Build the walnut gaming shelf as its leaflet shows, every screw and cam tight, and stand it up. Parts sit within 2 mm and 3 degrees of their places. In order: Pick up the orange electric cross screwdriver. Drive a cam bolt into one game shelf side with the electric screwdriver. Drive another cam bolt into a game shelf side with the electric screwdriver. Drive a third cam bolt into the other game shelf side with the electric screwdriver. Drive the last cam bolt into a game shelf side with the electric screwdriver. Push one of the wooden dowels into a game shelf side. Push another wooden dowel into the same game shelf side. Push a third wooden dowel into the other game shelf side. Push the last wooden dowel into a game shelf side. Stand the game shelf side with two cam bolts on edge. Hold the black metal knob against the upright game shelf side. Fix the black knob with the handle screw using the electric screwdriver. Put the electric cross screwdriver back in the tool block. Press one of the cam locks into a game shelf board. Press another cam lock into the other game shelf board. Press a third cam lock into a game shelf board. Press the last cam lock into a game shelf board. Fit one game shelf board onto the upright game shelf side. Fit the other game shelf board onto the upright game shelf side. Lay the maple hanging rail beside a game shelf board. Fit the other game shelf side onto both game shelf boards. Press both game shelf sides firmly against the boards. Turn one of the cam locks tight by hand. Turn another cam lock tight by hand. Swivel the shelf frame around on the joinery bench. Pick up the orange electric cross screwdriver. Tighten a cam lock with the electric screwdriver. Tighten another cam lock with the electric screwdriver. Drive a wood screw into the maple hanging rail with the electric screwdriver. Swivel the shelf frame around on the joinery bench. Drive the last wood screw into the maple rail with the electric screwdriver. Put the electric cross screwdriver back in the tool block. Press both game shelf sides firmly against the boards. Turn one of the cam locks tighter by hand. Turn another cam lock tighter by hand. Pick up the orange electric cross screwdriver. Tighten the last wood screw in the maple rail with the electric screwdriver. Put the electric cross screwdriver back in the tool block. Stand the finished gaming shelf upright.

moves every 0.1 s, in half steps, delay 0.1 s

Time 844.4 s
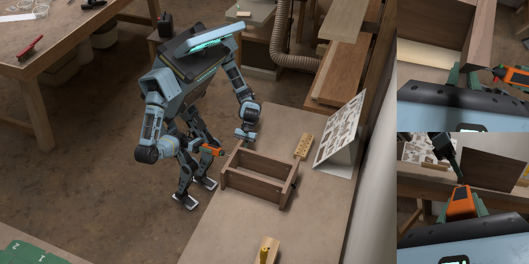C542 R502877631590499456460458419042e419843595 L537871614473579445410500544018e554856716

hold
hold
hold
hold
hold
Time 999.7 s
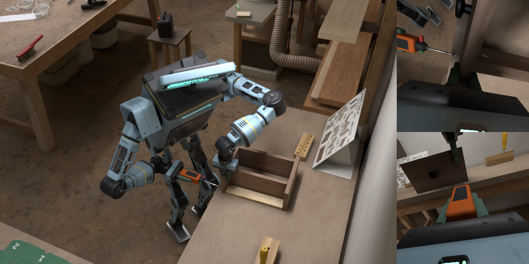C542 R475877584590502457457500410042e384848549 L515859564500600500591500459018e575780607

hold
hold
hold
hold
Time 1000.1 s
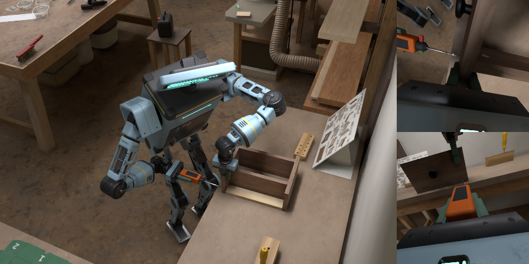C542 R475877584590502457457500410042e384849549 L515859564500600500591500459018e575780607

hold
hold
hold
hold
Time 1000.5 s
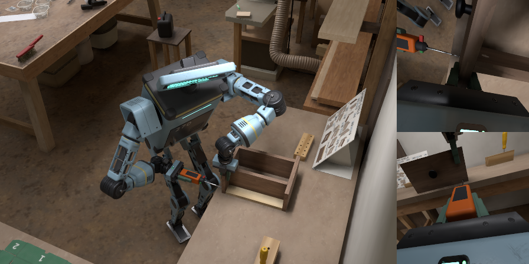C542 R475877584590502457457500410042e384849549 L515859564500600500591500459018e575780607

hold
hold
hold
hold
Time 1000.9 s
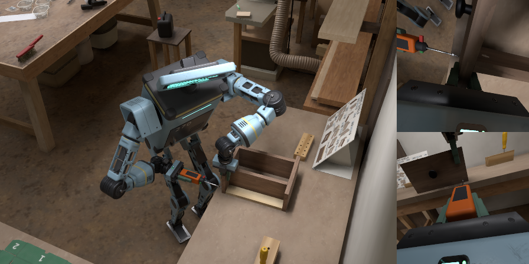C542 R475877584590502457457500410042e384849549 L515859564500600500591500459018e575780607

hold
hold
hold
hold
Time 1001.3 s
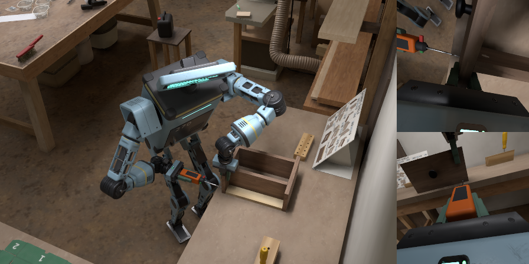C542 R476877584590502457457500410042e384849549 L515859564500600500591500459018e575780607

hold
hold
hold
R512496495
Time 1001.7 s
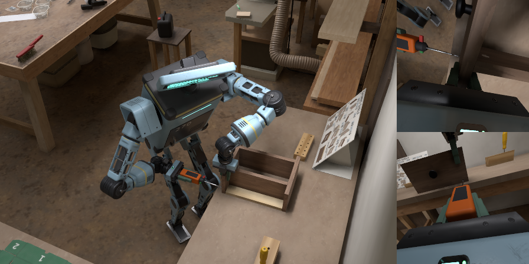C542 R476877584590502457457500410042e384849549 L515859564500600500591500459018e575780607

R509496496 L489498501
R507496496 L492498500
R505498497
L494498500
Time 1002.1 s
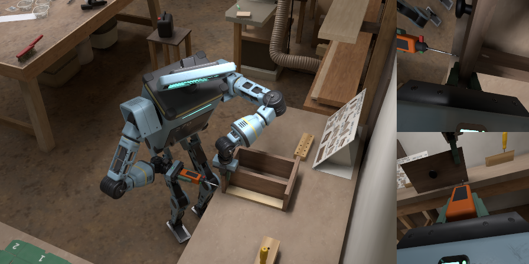C542 R475877583591502458458500409042e384848549 L515859564500600500591500459018e575780607

hold
hold
hold
hold
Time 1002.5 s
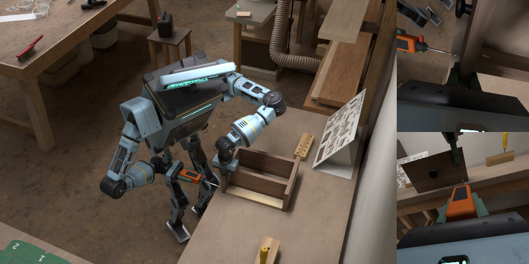C542 R475877583591502458458500409042e383848549 L515859564500600500591501459018e575780607

hold
hold
hold
hold
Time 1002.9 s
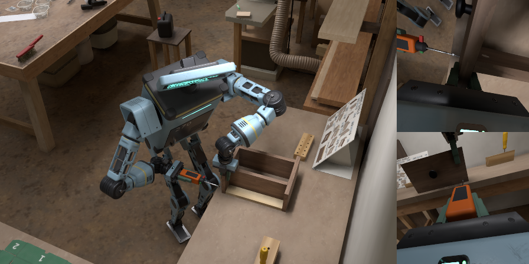C542 R475877583591501458458500409042e383848549 L515859564499600500591501459018e575780607

hold
hold
hold
hold
